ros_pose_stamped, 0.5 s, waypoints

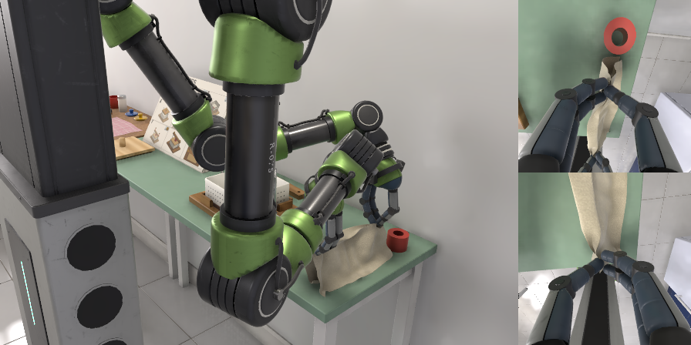R 370 -79 99, 0 0 -100, 0 -100 0, 0, tips 0 -9 145, 12 4 147, -12 5 147. L 565 -79 99, 0 0 -100, 0 -100 0, 0, tips 0 8 146, 12 -4 147, -12 -4 148. Base. Camera -292 -654 631, 60 70 -39, 77 -64 1
right_pose: {position: {x: 0.3696, y: -0.0786, z: 0.0990}, orientation: {x: 1.000, y: 0.000, z: 0.000, w: 0.001}}
right_gripper: {position: 0.0000}
right_thumb: {thumb_x: 0.0000, thumb_y: -0.0094, thumb_z: 0.1454}
right_index: {index_x: 0.0115, index_y: 0.0036, index_z: 0.1470}
right_middle: {middle_x: -0.0115, middle_y: 0.0046, middle_z: 0.1466}
left_pose: {position: {x: 0.5651, y: -0.0792, z: 0.0986}, orientation: {x: -1.000, y: -0.001, z: -0.002, w: 0.001}}
left_gripper: {position: 0.0000}
left_thumb: {thumb_x: 0.0000, thumb_y: 0.0077, thumb_z: 0.1460}
left_index: {index_x: 0.0115, index_y: -0.0041, index_z: 0.1471}
left_middle: {middle_x: -0.0115, middle_y: -0.0036, middle_z: 0.1476}
base: {forward: 0.0000, left: 0.0000, turn_left: 0.000}

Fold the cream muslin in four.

right_pose: {position: {x: 0.3702, y: 0.0123, z: 0.0508}, orientation: {x: 1.000, y: 0.000, z: 0.004, w: -0.001}}
right_thumb: {thumb_x: 0.0000, thumb_y: 0.0040, thumb_z: 0.1398}
right_index: {index_x: 0.0115, index_y: -0.0081, index_z: 0.1411}
right_middle: {middle_x: -0.0115, middle_y: -0.0053, middle_z: 0.1422}
left_pose: {position: {x: 0.5654, y: 0.0120, z: 0.0504}, orientation: {x: -1.000, y: -0.001, z: -0.002, w: 0.002}}
left_thumb: {thumb_x: 0.0000, thumb_y: -0.0087, thumb_z: 0.1383}
left_index: {index_x: 0.0115, index_y: 0.0082, index_z: 0.1414}
left_middle: {middle_x: -0.0115, middle_y: 0.0097, middle_z: 0.1415}
base: {forward: -0.0001, left: 0.0000, turn_left: 0.000}
